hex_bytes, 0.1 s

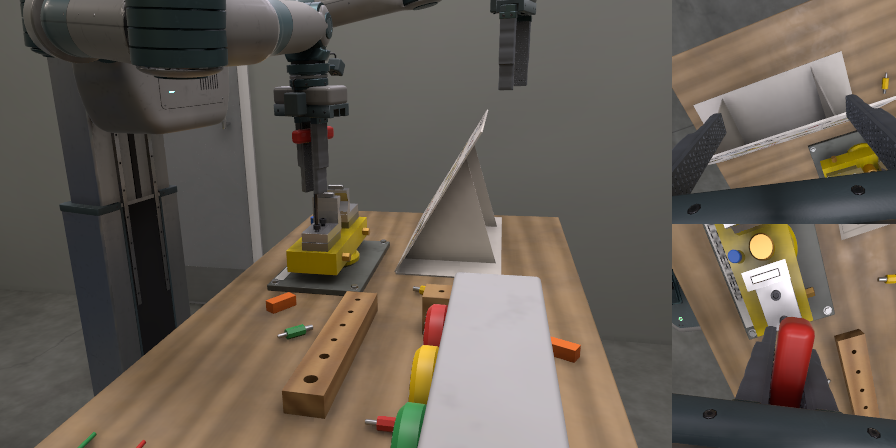R -45 202 959, 0 100 0, 75 0 -66, 17. L 328 48 1088, 0 100 0, -46 0 -89, 128. Base. Camera 387, -1 27 96, 100 4 0

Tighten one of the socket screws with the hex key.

80980580D7FF801A49FFF800800800800800800000800800800
